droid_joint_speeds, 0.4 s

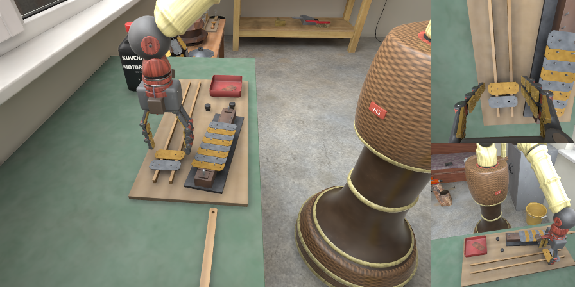R joints 3 61 19 47 0 53 -72, 814 -41 51, -1 0 -100, -93 36 1, 89. Torso joints 324. Camera 824 507 504, -18 -74 -65, -97 26 -2

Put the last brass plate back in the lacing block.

[0.00, 0.05, 0.00, -0.03, 0.00, -0.02, 0.00, 0.43, 0.000]
